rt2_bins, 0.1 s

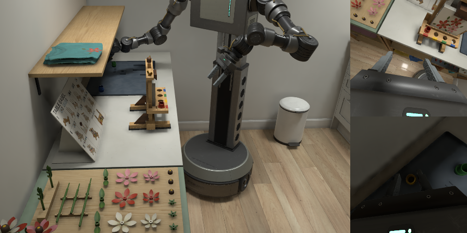R 343 -768 861, 9 -66 -75, -99 -14 0, 43. L 536 220 1074, 46 -43 -78, -67 -74 1, 82. Base. Camera 1839 905 1734, -71 -49 -51, -57 82 1

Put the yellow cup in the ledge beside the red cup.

0 128 128 122 128 128 128 155 128 128 128 128 128 128 65 128 128 128
